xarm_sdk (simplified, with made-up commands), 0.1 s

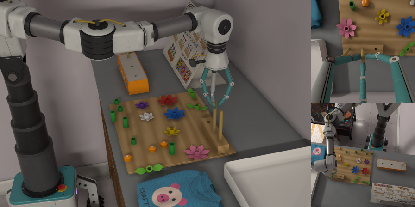R 724 -351 954, 0 0 -100, 41 91 0, 14, tips 0 -12 199, 12 7 199, -12 7 199. Base. Camera 401 -1555 1709, 8 85 -52, 99 -13 -5
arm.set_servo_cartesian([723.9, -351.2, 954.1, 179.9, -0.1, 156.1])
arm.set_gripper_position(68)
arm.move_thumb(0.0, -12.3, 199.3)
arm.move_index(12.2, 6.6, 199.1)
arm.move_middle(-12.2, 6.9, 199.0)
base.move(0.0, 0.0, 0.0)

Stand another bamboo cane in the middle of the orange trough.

arm.set_servo_cartesian([723.5, -351.9, 938.4, 179.8, 0.1, 156.1])
arm.set_gripper_position(16)
arm.move_thumb(0.0, -6.3, 197.3)
arm.move_index(4.2, 2.6, 196.1)
arm.move_middle(-4.2, 1.9, 196.0)
base.move(0.0, -0.2, 0.0)
